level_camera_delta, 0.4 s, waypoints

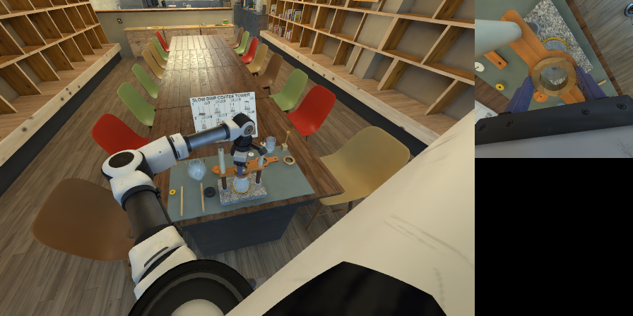R 20 557 480, 0 100 0, -22 0 -98, 69. Base. Head -32 46. Camera 1467, 0 72 69, 100 0 0

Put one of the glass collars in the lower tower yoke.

R500501500500500501512
